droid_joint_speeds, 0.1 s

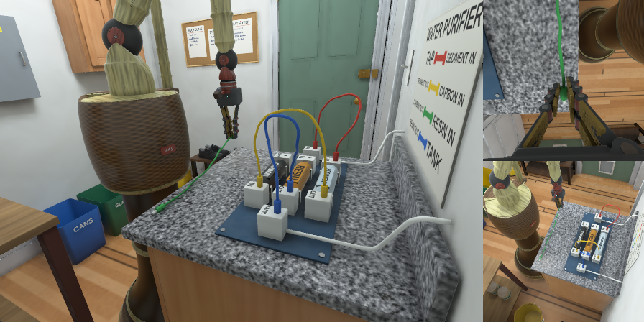R joints -44 30 15 133 15 1 -75, 286 253 103, 0 1 -100, -97 -25 0, 14. Torso joints 453. Base. Camera 955 -459 357, -62 70 -36, 76 64 -6

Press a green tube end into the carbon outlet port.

[-0.10, -0.05, -0.10, -0.02, -0.90, 0.37, 0.99, 1.00, 0.007, 0.000, 0.000, 0.00]
